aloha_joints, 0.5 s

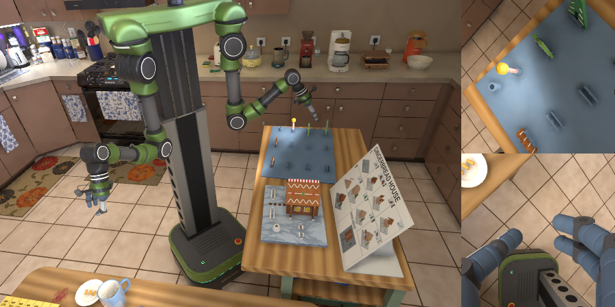R joints 60 -7 132 14 -103 109, 231 -545 160, -28 -35 -89, -93 -13 34, 29, tips 0 -24 146, 12 22 147, -12 23 147. L joints 61 -6 137 11 -99 109, 229 573 207, -26 49 -83, 95 -2 -30, 126, tips 0 83 140, 12 -83 141, -12 -82 142. Torso joints 752. Base. Camera 1206 -518 942, -70 43 -57, 56 83 -6
[1.059, -0.104, 2.395, 0.190, -1.730, 1.896, 1.00, 0.000, 0.083, 0.140, 0.012, -0.083, 0.141, -0.012, -0.082, 0.142, 1.048, -0.124, 2.309, 0.246, -1.801, 1.900, 0.23, 0.000, -0.024, 0.146, 0.012, 0.022, 0.147, -0.012, 0.023, 0.147, 0.752, 0.000, 0.000, 0.000]

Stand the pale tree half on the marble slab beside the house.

[1.052, -0.118, 2.328, 0.115, -1.592, 2.019, 0.95, 0.000, 0.069, 0.145, 0.012, -0.066, 0.146, -0.012, -0.065, 0.146, 1.048, -0.124, 2.310, 0.246, -1.801, 1.900, 0.23, 0.000, -0.024, 0.146, 0.012, 0.022, 0.147, -0.012, 0.023, 0.147, 0.752, 0.000, 0.000, 0.000]
